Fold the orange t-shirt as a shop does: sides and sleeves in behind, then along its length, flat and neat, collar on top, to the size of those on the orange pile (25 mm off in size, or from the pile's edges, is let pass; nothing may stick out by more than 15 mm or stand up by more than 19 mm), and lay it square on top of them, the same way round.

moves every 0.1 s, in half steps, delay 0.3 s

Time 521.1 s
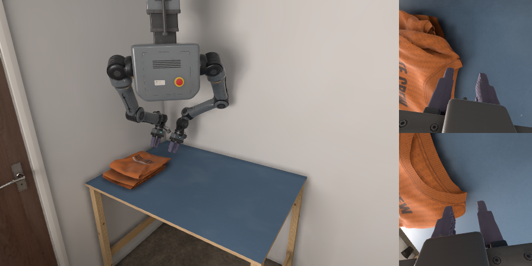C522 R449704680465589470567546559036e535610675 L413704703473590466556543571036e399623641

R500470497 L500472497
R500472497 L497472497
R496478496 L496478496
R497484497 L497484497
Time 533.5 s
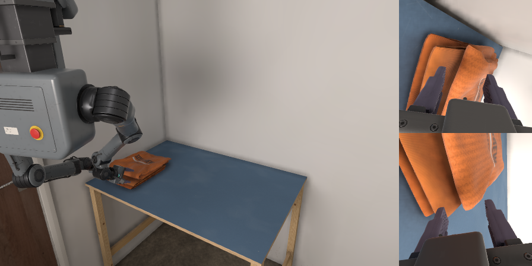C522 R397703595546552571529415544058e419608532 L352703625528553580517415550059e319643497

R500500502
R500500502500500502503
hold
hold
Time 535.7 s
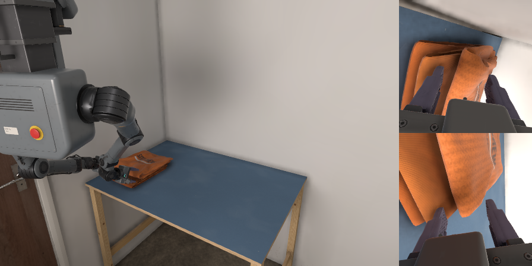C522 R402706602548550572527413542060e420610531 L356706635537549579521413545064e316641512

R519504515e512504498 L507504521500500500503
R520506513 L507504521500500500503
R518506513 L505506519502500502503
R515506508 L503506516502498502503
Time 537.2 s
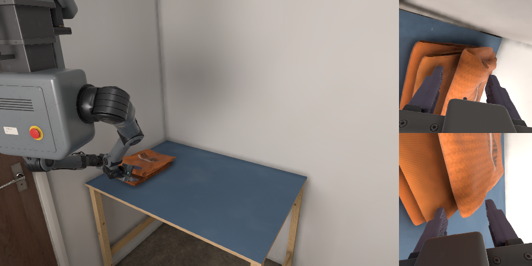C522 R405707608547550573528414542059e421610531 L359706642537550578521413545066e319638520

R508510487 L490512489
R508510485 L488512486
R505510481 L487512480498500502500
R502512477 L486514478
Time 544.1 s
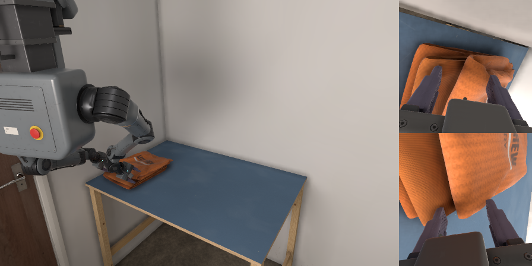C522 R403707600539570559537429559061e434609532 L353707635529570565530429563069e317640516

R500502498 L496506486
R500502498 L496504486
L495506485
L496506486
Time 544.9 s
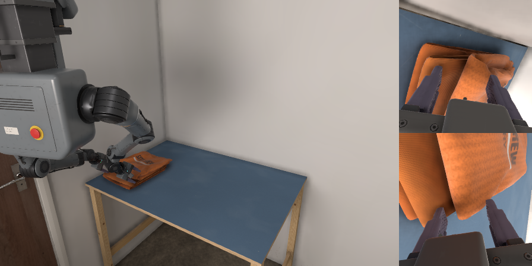C522 R403707600539570559537429559061e434609532 L352706632529569566530428563069e316641512

L500498498
L500496498
L500494500
hold
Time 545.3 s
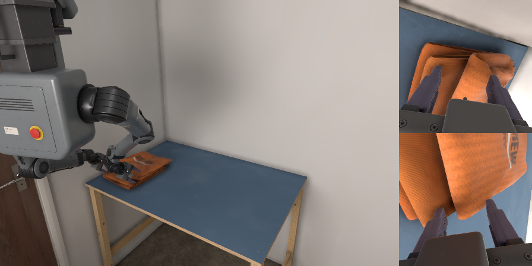C522 R403707600539570559537429559060e434609532 L352706631529570565530428563069e316641511

hold
hold
hold
hold
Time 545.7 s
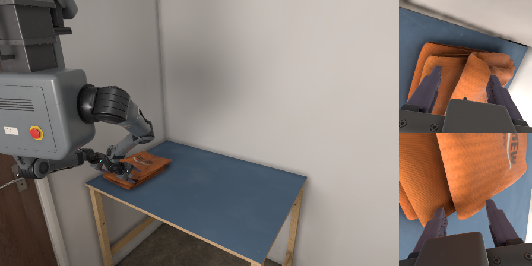C522 R403707600539570559538429559060e434609532 L352706631529570565530429563069e316641511

L500500502
R498500500 L501500504
R498498502 L503500508
R496498503 L504500510
R495496505 L506498513
R495496507500502502500 L506498515500502498500
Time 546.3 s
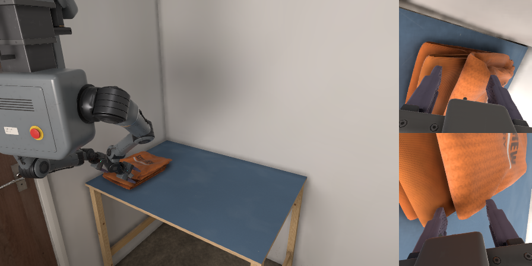C522 R403707600539570559537429559061e434609532 L353706632529570565530429563069e317641512

R497498507 L506500515
R499500506 L506500515
R499500506 L506500515
R500500510502500500500 L508500515
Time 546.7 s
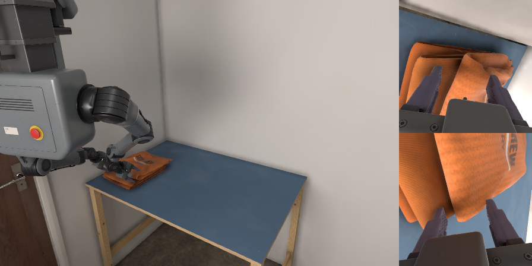C522 R402707602539570559538429559061e433609532 L354706635530570565530428563069e317640516

R500500510 L508500515
R502502510 L508500515
R504502512 L508500515
R506500511 L509500517
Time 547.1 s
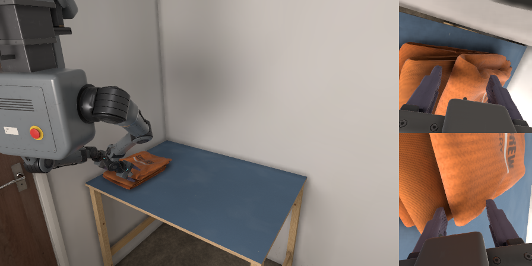C522 R402707603539570560538429559061e432609532 L356705639530570565530428563069e319638520

R506500513 L508502515
R506502511 L508498515498500498500
R506502509 L506500509
R505500507 L503500508500500500500
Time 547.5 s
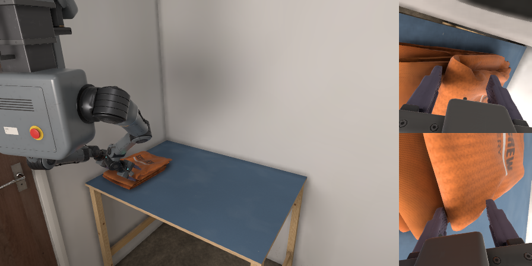C522 R403707606539570560538429559061e431608532 L357706642530570565530428563069e320636524

R503500506
hold
L500500500
hold
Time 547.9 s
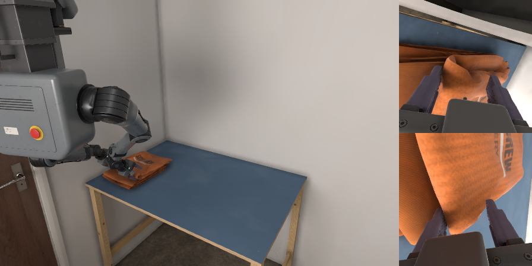C522 R404707608539570560538429559061e430608533 L358706644530570564530429564069e320635526

hold
R500500500500500502488 L500500500500500500486
R500498500500500502482 L500498500500502500479
R500498498 L500498498
R497498496500500500475 L497500496500500500471
R497500494 L497504494
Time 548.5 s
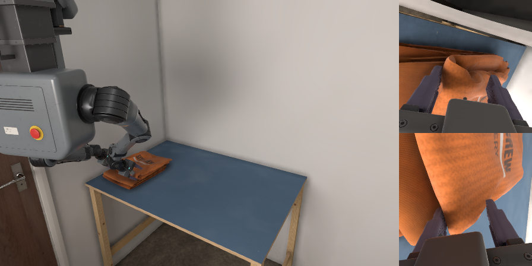C522 R404707607539570560539429558061e431608533 L358706644531570564530429564069e320635527

R497502496500500500490 L497504494500500500490
R497502496 L497502494
R497504496500500500494 L497504494500500500490
R497506496 L497506494500500500490
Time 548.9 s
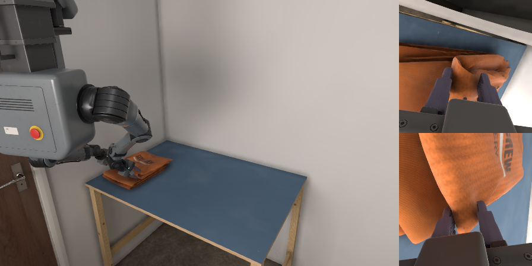C522 R403707607539570560539429558029e431608533 L358706643531570564530429564035e320636525

R497504496500500500494e492498501 L497506494500500500494
R497504494 L495506495
R497504496500500500494 L495506495500500500493
R497506494 L497506494
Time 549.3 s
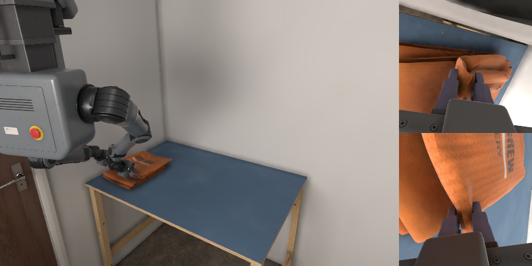C522 R403708606539570560539429558017e430608532 L357707642531570564530429563019e320636524

R495506495500500500496 L497506494500500500495
R497506496 L497506494
R497504496 L497506494
R497504496 L497506494
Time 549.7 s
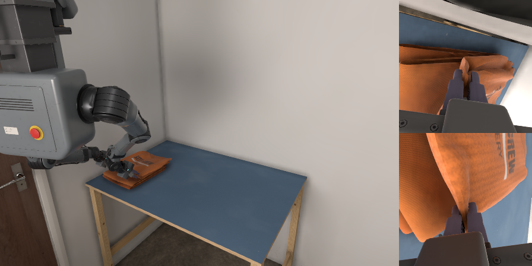C522 R402709605539570560539429558009e429609532 L357708641531570564530429563008e319637523

R497506494 L497506492
R497506494 L497506492
R497506494 L497506494
L497504496
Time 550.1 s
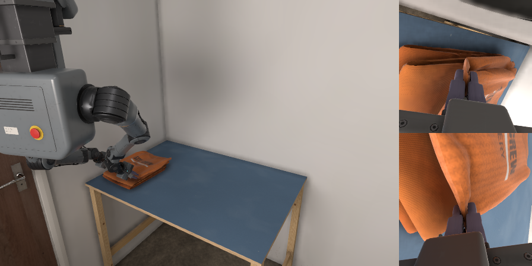C522 R401710604539570560539429558009e429610532 L356709639531570564530429563008e319637522

hold
hold
hold
hold
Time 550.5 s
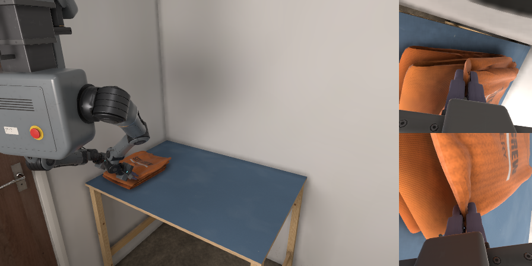C522 R401710604539570560539428558009e428610531 L356710639531570564530429563009e319637522

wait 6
L499502496
hold
hold
hold
L498502498
hold
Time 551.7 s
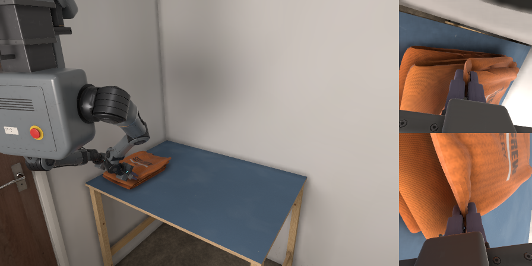C522 R401710604539570560539428558009e428610531 L355710638531570564530429563009e319638521

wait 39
R500496498 L500496498
R500490498 L500490498
R500484500 L500486498502498500500
R500480500500498500500 L500482500e492506491
R500478500502498498500 L500476500502500500500e492506491
R500476500 L498472500502500500500
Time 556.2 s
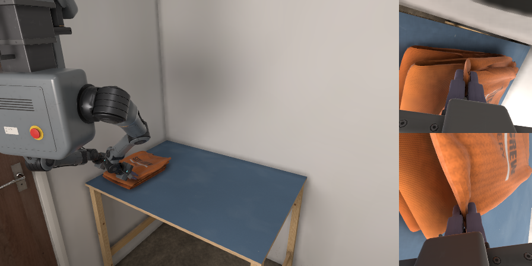C522 R401709603539570560539429558009e430609532 L355709638531570564530429563008e319638520

R500474498 L500474498
R500472498502500500500 L499474496502500500500
R498472498504500497500 L497472496504500497500
R497476496 L495476493504500497500
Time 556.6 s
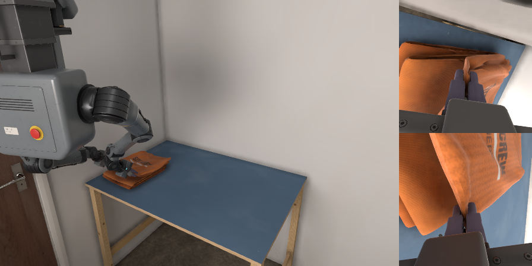C522 R401704603539569561538428558009e434607533 L355704638531569566529428563008e318639518

R497480494502500498500 L496482490
R499484494 L497482492504498499500
R497488492504500499500 L497486492
R497490492504498497500 L496490490502500500500
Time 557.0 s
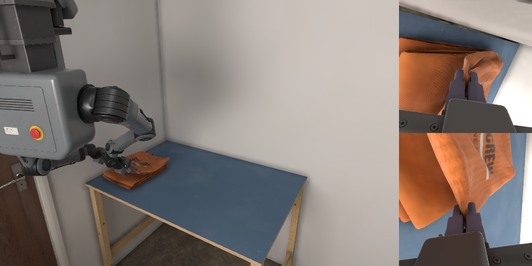C522 R401698603540568562537426557009e437606533 L355698637531567567528426561008e317640514

R497494492 L494494491504500497500
R495494493502500498500 L494496491
R494498491 L494498491502498500500
R497502492504500499500 L492500491504498499500
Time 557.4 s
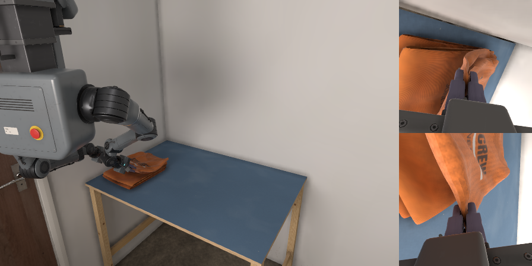C522 R400695601540566564535425556009e438606533 L354695635531566569528425560008e317641510

R497504492 L494504491
R494506491502498498500 L494508491502500498500
R495508493502498498500 L493508493504500497500
R497510494504500497500 L492510491
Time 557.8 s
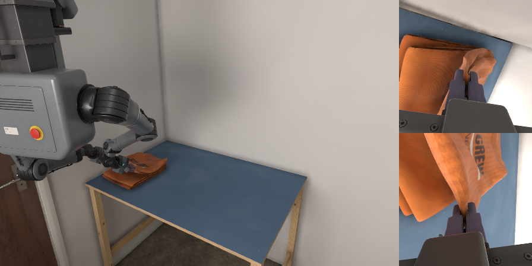C522 R399695599541564565534423554009e438607533 L353695633531564570526423558008e316642507

R497512492 L494514489502498500500
R495512493502500498500 L496514490504498499500
R497514492502498498500e484500501 L497514492
R495518493504498499500 L495516493502500500500
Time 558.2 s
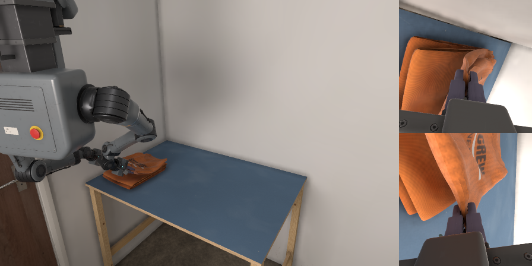C522 R398697598541562566533422553009e436608532 L351697631532562572525422557008e316643505

R497518494 L495518495504500499500
R497520494502500498500 L497520492
R497520494 L497520494502498498500
R495518495502498498500 L495518497
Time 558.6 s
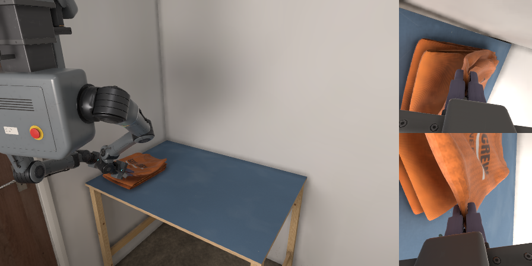C522 R397701596541561568532420552009e433609532 L350701629532560573524420555008e315643504

R497516496 L497518496502500500500
R498516498502500500500 L498514498504500499500
R498512498502500500500 L500514498
R500510498 L500510498
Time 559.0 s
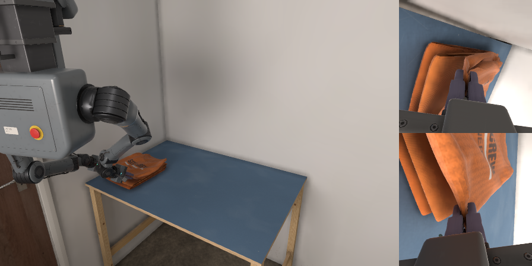C522 R397705595542559569530419551009e429610531 L350705628532559574523419554008e315643504

R500508498 L500508498
R500506498502500500500 L498506498502500500500
hold
L500502500
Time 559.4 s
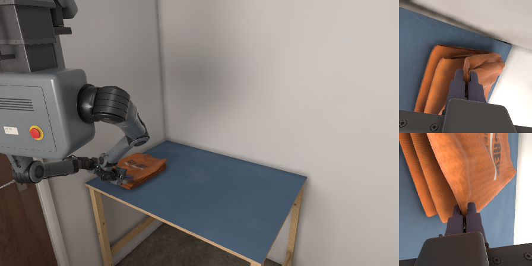C522 R397708595542558569530419550009e427611530 L350708627532558575523418553008e315643504

R500500502
hold
hold
hold
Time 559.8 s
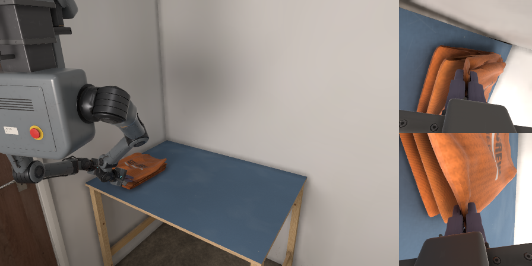C522 R397708595542558570530418550009e427612530 L349708627532557576523418552008e315643504

hold
L500498502
hold
hold
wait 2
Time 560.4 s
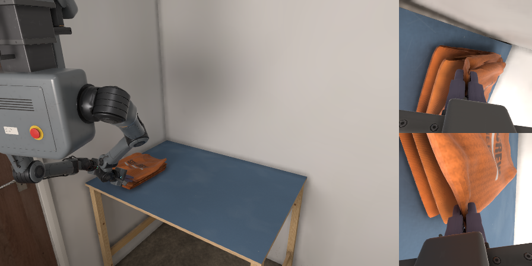C522 R397708595542558570530418550009e427612530 L349708628532557576523418552008e315642504

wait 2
R500502500 L500502498
R498504500 L500506498
R498506498 L500508498
R500508498 L498506500500500498500
R500506500 L498506500
R498506500500500500507 L500504500500500500508
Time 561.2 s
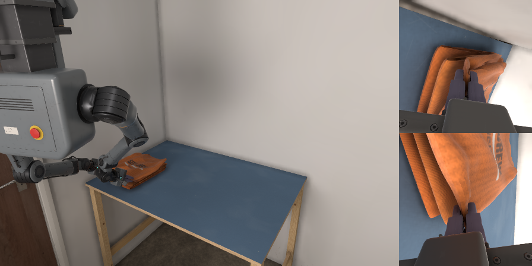C522 R396709595542558570530418550009e426612530 L349709627532557575523418553008e315642504

L500502500
hold
hold
hold
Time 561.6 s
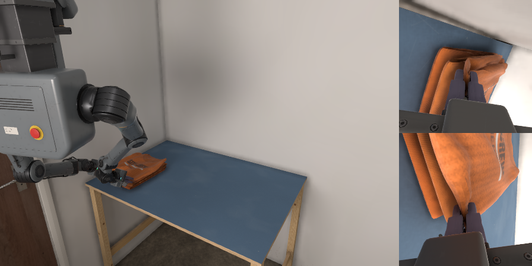C522 R396710595542558570530418550009e425613529 L349710627532557575522418553016e315642505

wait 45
R500500500500500500507 L500500500500500500507
hold
hold
hold
R500502500500500500508 L500504498498500500507
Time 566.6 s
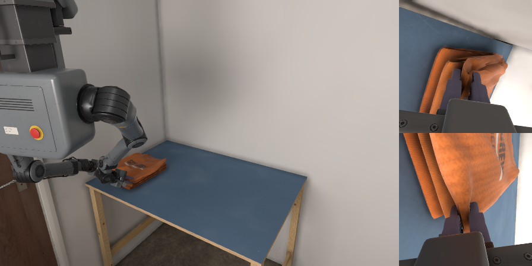C522 R396710595542558570530418550016e425613529 L349710627532557575522418553016e315642505

R502498502 L500500500
R502498502500500500508 L500500500498500500508
R503496504 L502496502
R502498502500500500507 L502498502500500500508
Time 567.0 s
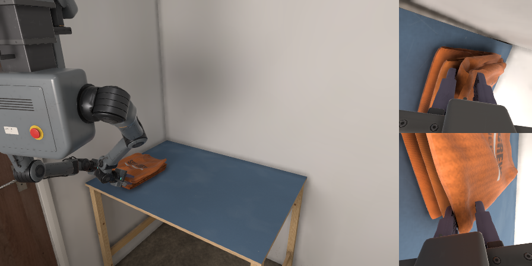C522 R396710595542558570529418549030e425612529 L349710628532557575522418553030e315642505

R503496504 L503496504
R503496504 L502498502
R505494505 L503496504
R505494505 L503494506
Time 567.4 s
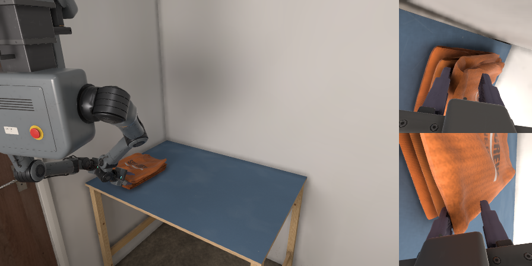C522 R397708596542557570529418549044e426612530 L350708629532557575522418553044e315642505

R503494504 L503494508
R503494504 L501494504
R500496500 L500496498
R495498495 L497498494
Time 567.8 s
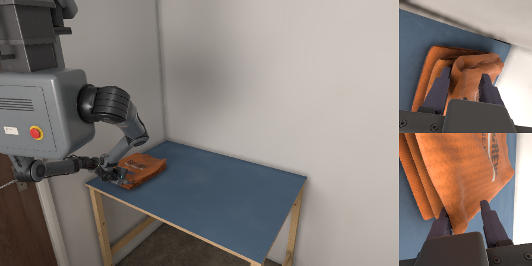C522 R397707597542557570529418549045e427611531 L350707630532557575522418553045e315642506

R492500489 L494500491
R492500487 L490500487
R492500485 L490500485
R490500485 L490500485
